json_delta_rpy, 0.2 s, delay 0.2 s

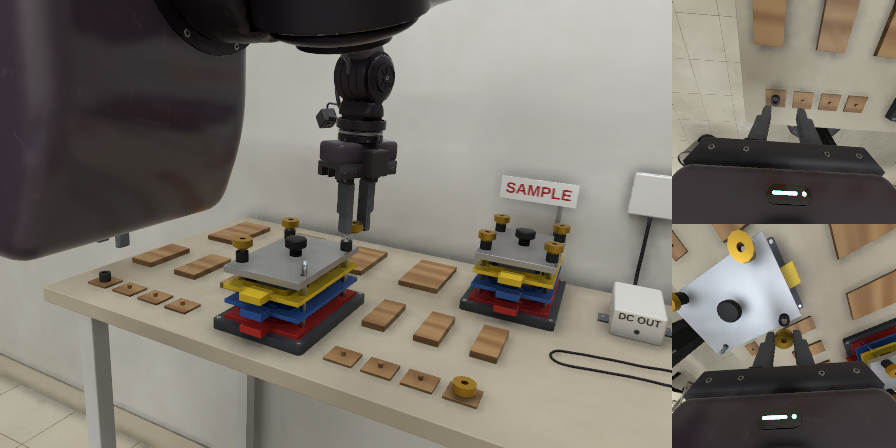R 483 -60 141, 0 0 -100, 93 -38 0, 25. L 357 303 81, 0 -1 -100, 0 -100 1, 36. Base. Camera -201 -371 354, 86 43 -28, 46 -89 6

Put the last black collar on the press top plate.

{"right": {"position": {"x": 0.5, "y": -0.2, "z": -0.3}, "grip": 0.00}, "left": {"position": {"x": 0.2, "y": 1.2, "z": -10.3}}}
